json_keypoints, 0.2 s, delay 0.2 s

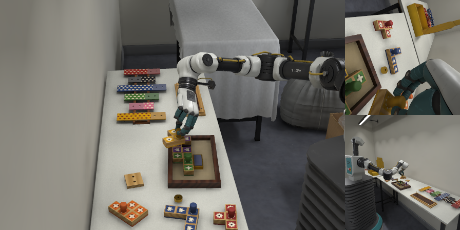R 488 -389 157, 50 7 -87, 0 100 8, 14, tips 14 30 124, 24 58 125, 7 60 125, -10 43 56, -22 42 51. Base. Camera 990 863 1034, -30 -80 -52, -93 36 -1
{"arm": {"points": [428.9, -397.8, 260.4, 488.5, -406.0, 155.2, 488.3, -372.0, 157.9], "thumb": [14.5, 30.0, 124.0], "index": [23.7, 58.4, 124.9], "middle": [6.7, 59.9, 125.2], "ring": [-10.5, 42.9, 55.6], "little": [-22.0, 41.6, 50.7]}, "base": [0.0, 0.0, 0.000]}

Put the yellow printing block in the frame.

{"arm": {"points": [395.1, -395.4, 260.0, 451.4, -378.0, 155.0, 445.1, -358.7, 156.8], "thumb": [14.3, 44.1, 119.4], "index": [22.9, 54.0, 123.4], "middle": [6.2, 51.9, 121.6], "ring": [-10.7, 43.2, 55.3], "little": [-21.3, 40.8, 51.5]}, "base": [0.0, 0.1, 0.000]}
